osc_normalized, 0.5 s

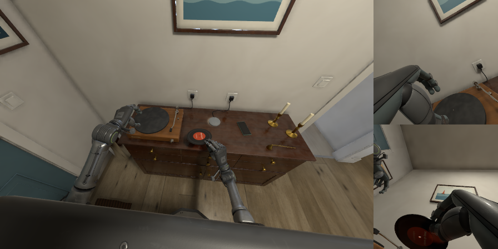R 578 -79 919, 79 61 -3, 6 -2 100, 0, tips 18 49 147, 28 64 149, 8 63 149, -12 51 67, -26 49 61. L 622 352 1069, 55 -11 -83, -83 -12 -54, 58, tips 18 -12 148, 28 -86 149, 7 -90 149, -12 -47 79, -26 -46 71. Camera 130 10 1612, 65 6 -76, 10 -100 0

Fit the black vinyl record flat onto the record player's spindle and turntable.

[0.447, 0.090, 0.315, 0.059, 0.056, 0.148, 1.00, 0.000, 0.000, 0.000, 0.000, 0.000, 0.000, 0.000, 0.000, 0.000, 0.000, 0.000, 0.000, 0.000, 0.000, 0.000, 0.198, -0.394, -0.099, -0.142, -0.549, 0.055, 0.45, 0.000, -0.078, 0.000, 0.000, 0.027, 0.000, 0.000, 0.047, 0.000, 0.000, 0.000, 0.000, 0.000, 0.000, 0.000]
